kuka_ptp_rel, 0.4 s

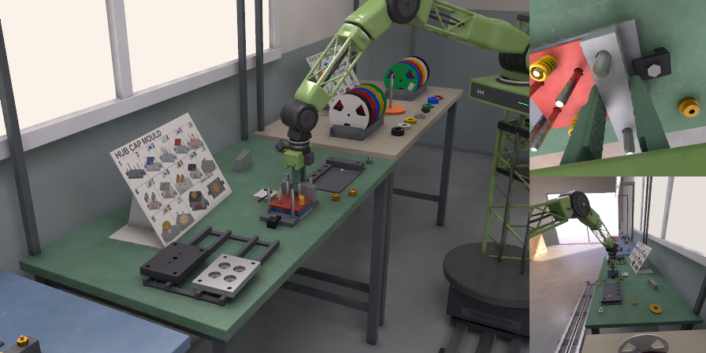R joints -4 67 70 0 43 60, 1056 74 52, -1 0 -100, -82 -57 1, 26. Torso joints 816. Base. Camera 1905 1583 788, -40 -84 -37, -90 44 -2

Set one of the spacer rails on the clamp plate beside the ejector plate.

PTP_REL {A1 0.00, A2 0.48, A3 -0.14, A4 0.00, A5 -0.33, A6 0.00}
GRIP(12.8)
